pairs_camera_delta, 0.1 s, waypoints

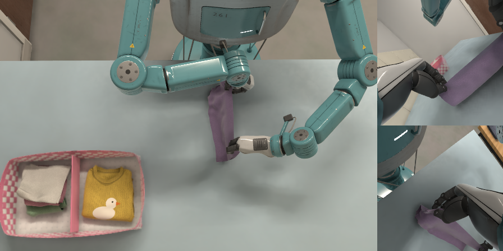R 129 -121 1231, -45 23 86, 89 6 45, 0, tips 15 43 122, 27 51 124, 5 53 125. L 137 71 1183, -45 23 86, 89 7 44, 0, tips 15 -40 123, 22 -51 125, 5 -50 124. Base. Camera 2042, 0 -23 -97

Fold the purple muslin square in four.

R: position x=+29 y=+3 z=+23 rotation rx=-0.1 ry=-2.9 rz=+0.7 grip=+1 thumb thumb_x=+4 thumb_y=+25 thumb_z=-12 index index_x=-7 index_y=-16 index_z=-8 middle middle_x=+0 middle_y=-9 middle_z=-5 | L: position x=+29 y=+5 z=+23 rotation rx=-0.5 ry=-3.2 rz=+0.8 thumb thumb_x=+3 thumb_y=-27 thumb_z=-13 index index_x=-4 index_y=+20 index_z=-10 middle middle_x=+0 middle_y=+7 middle_z=-4 | base forward=+0 left=+0 turn_left=+0.0
